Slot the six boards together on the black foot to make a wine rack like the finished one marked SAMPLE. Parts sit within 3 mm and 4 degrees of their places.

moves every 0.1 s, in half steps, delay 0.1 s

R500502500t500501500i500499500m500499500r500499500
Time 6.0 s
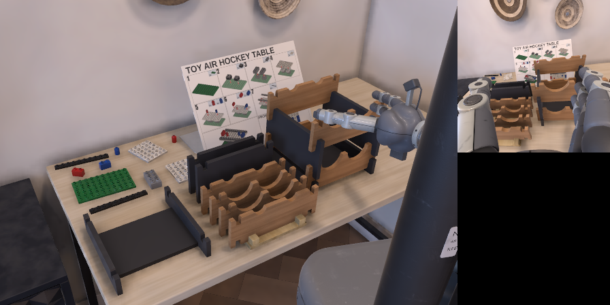C534 R574623476444516581582519553152t500408676i530590678m500590678r470590678e605518398

R497504499499496498500t500509500i500491500m500491500r500491500
R495508498496488497500t500512500i500488500m500488500r500488500
R490510498496480495500t500511499i500489499m500489499r500489499
R487512495495476494500t500508499i500490499m500490499r500490499
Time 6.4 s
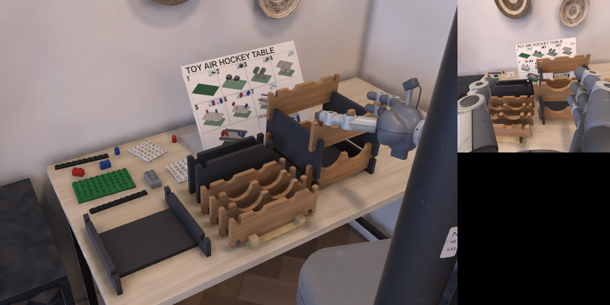C534 R573624476441518578580519557143t500415677i530582679m500582679r470582679e605518398

R481516493491470491500t500507500i500489500m500489500r500489500
R477518493489462487500t500507500i500488500m500488500r500488500
R475520494490458483500t500507500i500488500m500488500r500488500
R473520495490456478500t500507499i500488500m500488500r500488500
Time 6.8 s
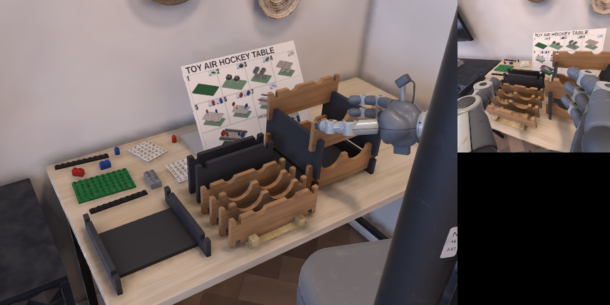C534 R568627474424528558564517575118t500425676i530567678m500567678r470567678e605519399

R472522493490454478500t500508499i500488500m500488500r500488500
R470522492491454476500t500508499i500488500m500488500r500488500
R470524492494456474500t500509500i500488500m500488500r500488500
R467522491495458471500t500510500i500488500m500488500r500488500
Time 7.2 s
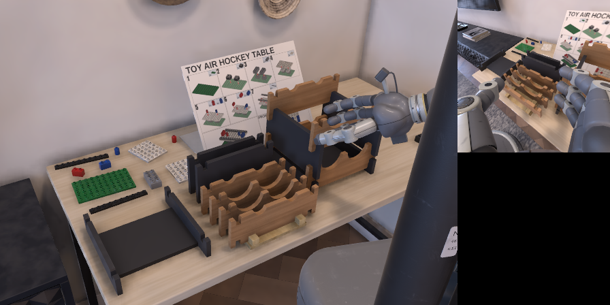C534 R563632472415543531540515590098t500433676i530554678m500554678r470554678e602520402

R465524492497458470500t500511500i500488500m500488500r500488500
R465524492499458470500t500511500i500488500m500488500r500488500
R464526490502460468500t500511500i500488500m500488500r500488500
R464526490505460469500t500512500i500488500m500488500r500488500
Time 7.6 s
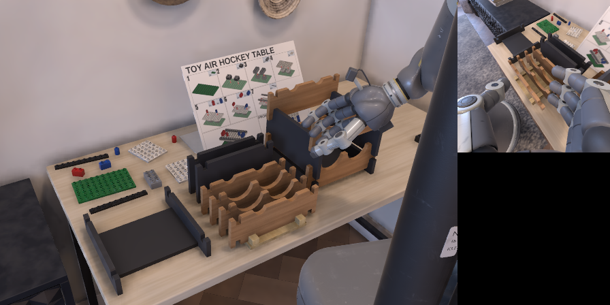C534 R555638469423564500509510599070t500445676i530539678m500539678r470539678e595520406

R462526490507460468500t500512500i500488500m500488500r500488500
R462528490511462468500t500512500i500488500m500488500r500488500
R461528488514462469500t500512500i500489500m500489500r500489500
R462530485516462468500t500512500i500495500m500495500r500495500
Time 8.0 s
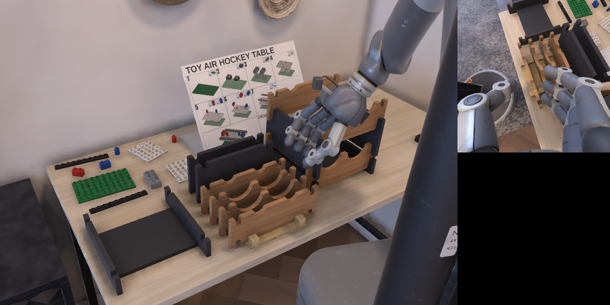C534 R547644466443581485481504598043t500458676i530525678m500525678r470525678e585520407

R463532487519466471500t500512500i500496500m500496500r500496500
R465534488519470475500t500512500
R472534489516472479500t500512500
R478534491515478484500t500503499i500498499m500498499r500498499
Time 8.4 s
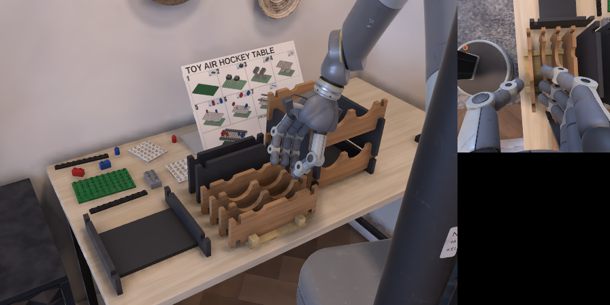C534 R540651463465593485457498590025t500471676i530520678m500520678r470520678e576518406

R486532494511486490500t500507497i500495498m500495498r500495498
R496530495506494495500t500502500i500499500m500499500r500499500
R499522498t500507499i500497500m500497500r500497500
Rt500510497i500496499m500496499r500496499
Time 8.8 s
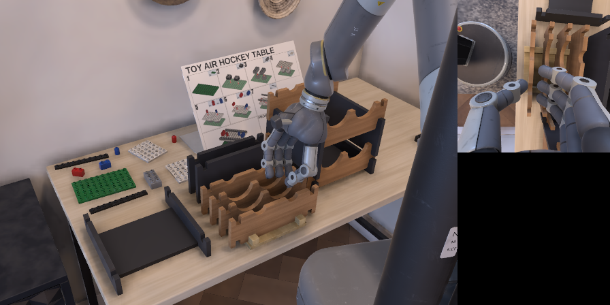C534 R537657462473596488448496585017t500477675i530517677m500517677r470517677e571519407

Rt500501501i500502501m500502501r500502501
hold
hold
Ri500502500m500502500r500502500
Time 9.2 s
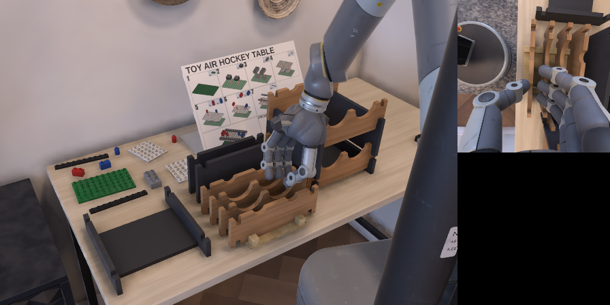C534 R537658462473596489448496586014t500480675i530518678m500518678r470518678e571519407

hold
R500504500
hold
hold
R500506500
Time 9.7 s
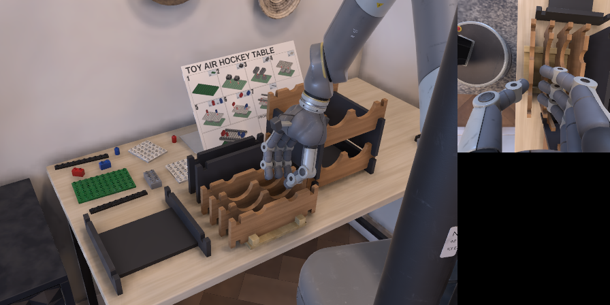C534 R537658462473596489449496586016t500479676i530519678m500519678r470519678e571519407

R499518498
R498536496
R497552495
R497560495
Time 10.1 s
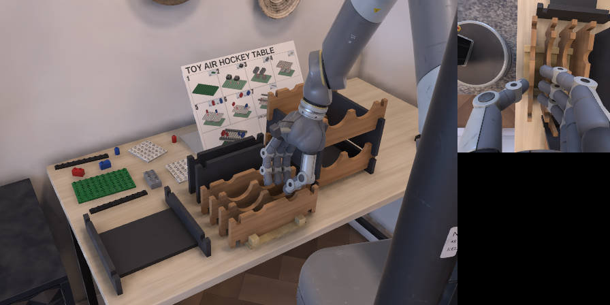C534 R537663462473596488448496586017t500479676i530519678m500519678r470519678e571521410

R498558496
R499550498
R500538500
R500526500
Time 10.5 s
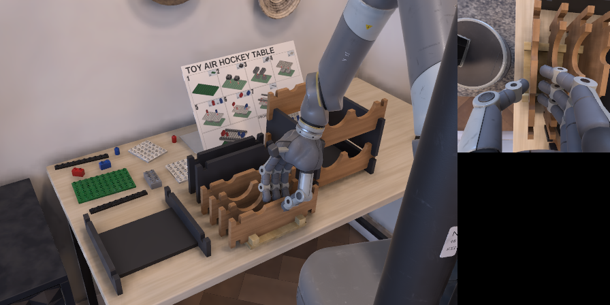C534 R537675461473596488448496586017t500479676i530519678m500519678r470519678e571527417

R500514500
hold
hold
Rt500505500i500496500m500495500r500495500
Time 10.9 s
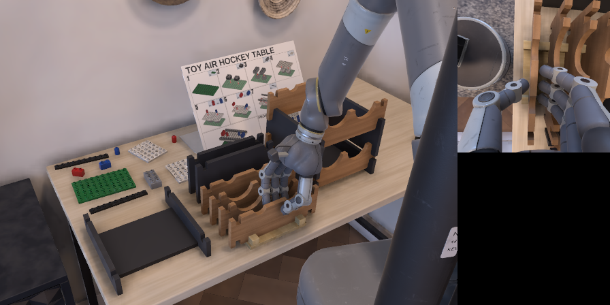C534 R537677461472595489448495586017t500479676i530519678m500519678r470519678e571529419

hold
hold
Rt500502500i500496500m500495500r500495500
Rt500499500i500501500m500499500r500495500
Rt500503499i500499500r500499500
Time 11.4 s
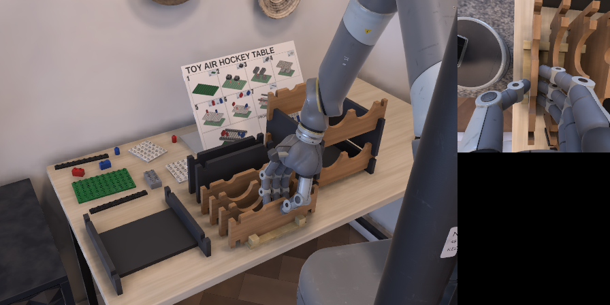C534 R537677461472595489449495586009t500482676i530516678m500515678r470515678e571529419

Rt500510496i500497499m500496498r500497498
Rt500517493i500493497m500493497r500495497
R500496500t500518492i500492497m500491496r500492496
R502478499i500491497
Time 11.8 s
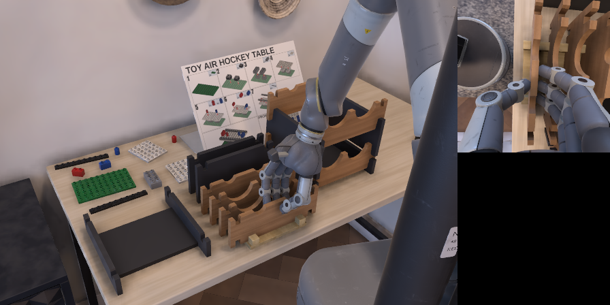C534 R537677461472595489448495586007t500484676i530515678m500514678r470514678e571529419

R500454500t500514494i500492497m500492497r500493497
R496432497t500511496i500494498m500494498r500495498
R486416494t500512495m500493498r500494498
R474408488t500514494i500493497m500492497r500493497
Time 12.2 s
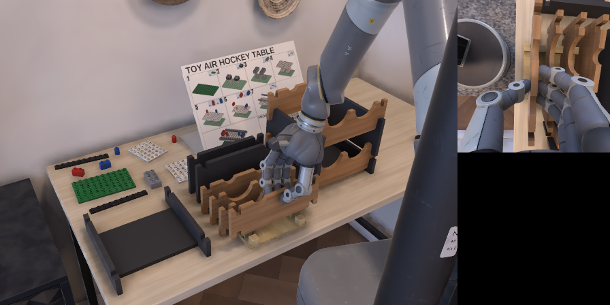C534 R536667461473596489449495586007t500484675i530515678m500514678r470514678e571523413

R457412481t500515493i500492497r500492497
R441422473t500516493i500491497m500491496
R426436467
R417452462501500502500
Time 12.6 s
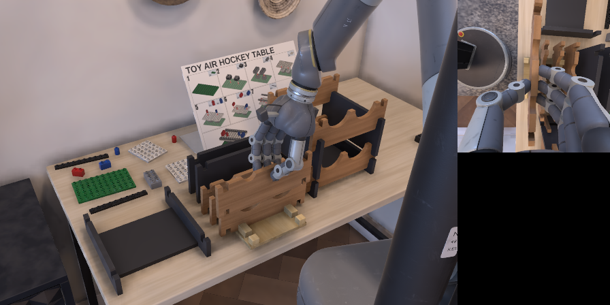C534 R527647457473596489449495586007t500484675i530515678m500514678r470514678e569514398

R412468460
R409480457
R404494457
R404506457
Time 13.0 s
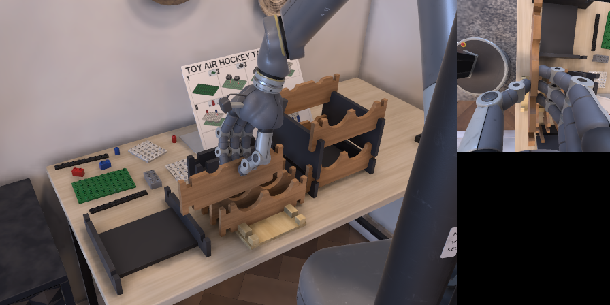C534 R508639448473596490449494586006t500484675i530515678m500514678r470514678e564511389

R406518456
R409528459502500504500
R413542462
R420554463
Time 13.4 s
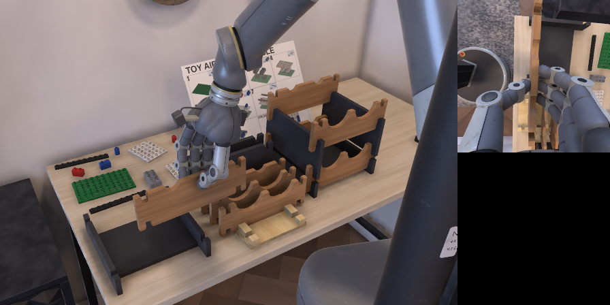C534 R487642438472596490449494586006t500484675i530515678m500514678r470514678e556513391

R434566469
R452574479
R473568491
R492554497
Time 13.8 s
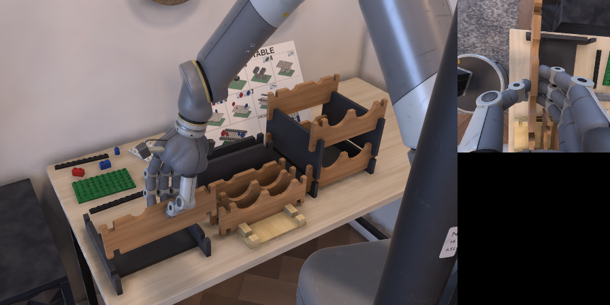C534 R472656431472595490449494586006t500484675i530515678m500514678r470514678e545520397

R500534500
hold
hold
hold
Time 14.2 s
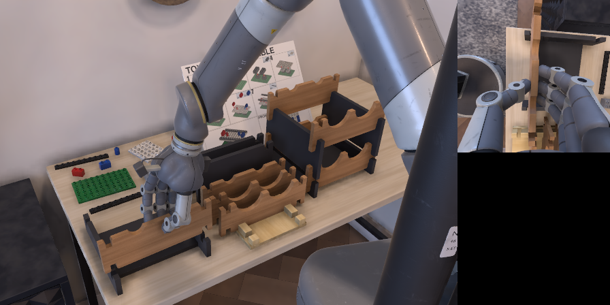C534 R471664431471595490449493586006t500484675i530515678m500514678r470514678e542524402

hold
R502516499501500502500
R501530497500500504500
R499534498
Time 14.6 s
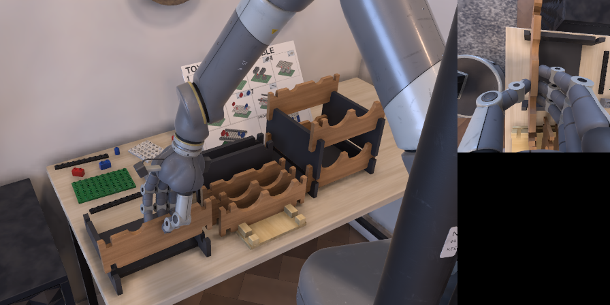C534 R471664431471595491449493586006t500484675i530515678m500514678r470514678e542524402

R500530500
R500526500
R500524500
R500522500
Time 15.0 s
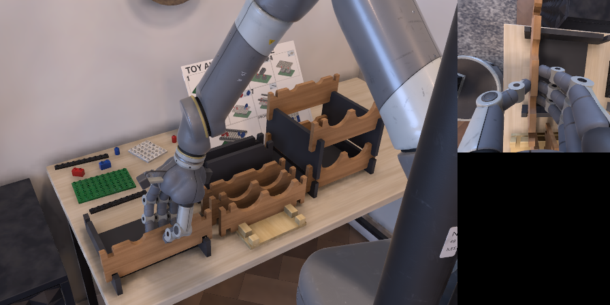C534 R471671430470595490449492586006t500484675i530515678m500514678r470514678e541528407

R501520502
R503516501
R502512499
R500508500
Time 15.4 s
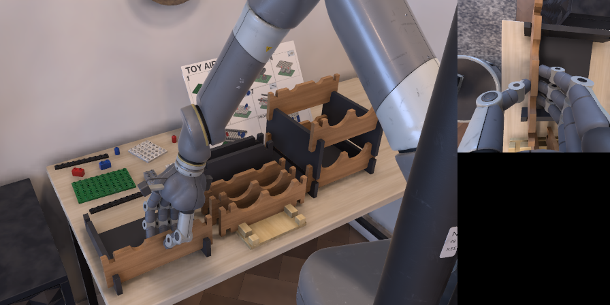C534 R471675430470595490449492586006t500484675i530515678m500514678r470513678e539530409

hold
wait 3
Rt500509496i500494497m500495498r500495498
Rt500502500i500499500m500499500r500499500
R501504497t500499500i500501500m500501500r500501500
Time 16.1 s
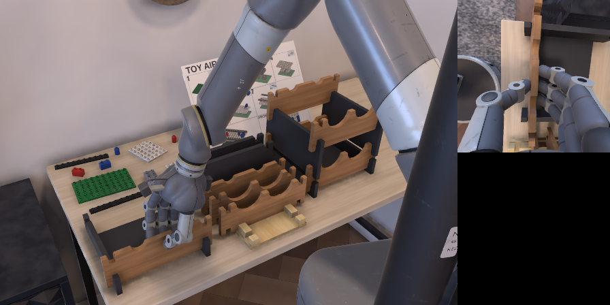C534 R471676431469595490449492586007t500484675i530515678m500514678r470514678e539531410

Rt500497500i500503500m500502500r500503500
Rt500497500i500503500m500503500r500503500
hold
hold
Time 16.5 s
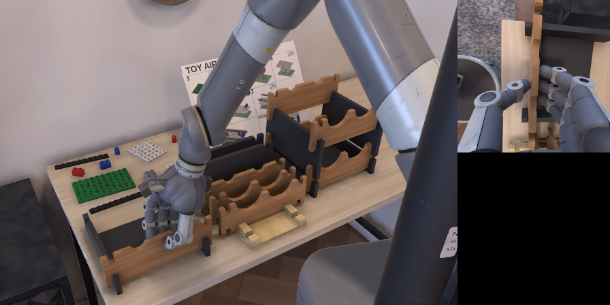C534 R471676430469595490449492586012t500482676i530517678m500517678r470516678e539531410

R500500500t500499500m500501500r500501500
R501486502t500499500m500501500r500502500
R501468502t500498500
R503444501502498499500m500501500
R505426502504494498500
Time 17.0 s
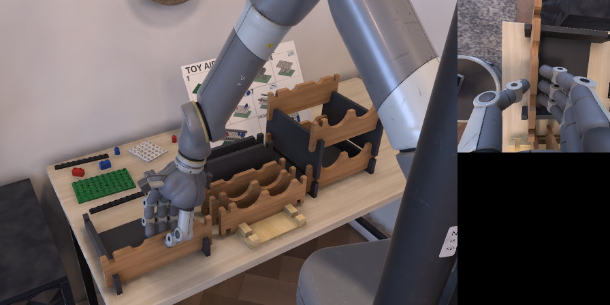C534 R471672431469595490449492586015t500480676i530519678m500519678r470519678e541528407

R513412509510476497500i500501500
R526408517515456495500
R533424522519442493500
R536446525521434492500
